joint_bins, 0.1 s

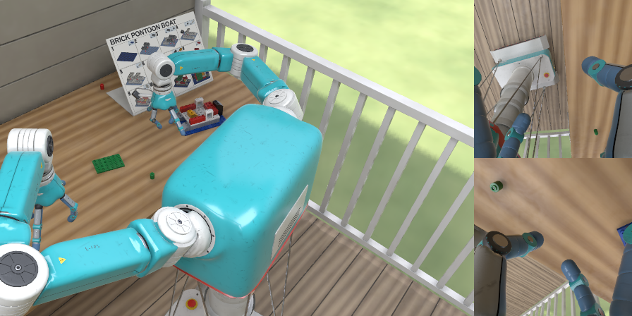R joints 70 58 -56 108 -88 98 -9, 429 -229 156, -9 3 -100, -29 -96 0, 29, tips 0 -21 123, 93 0 112, 0 21 123, -96 0 108. L joints 114 95 -89 128 -62 91 83, 331 331 301, 1 0 -100, 87 49 0, 73, tips 0 43 123, 94 0 111, 0 -43 123, -93 0 111. Torso joints 391. Base. Camera -287 727 1134, 30 -66 -68, -86 -50 10

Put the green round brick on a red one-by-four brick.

132 117 125 129 123 127 137 59 128 128 128 128 128 128 128 128 128 128 128 128 128 128 128 128 128 128 128 147 128 128 128 128 128 128 128 128 128 128 128 128 128 128 128 128
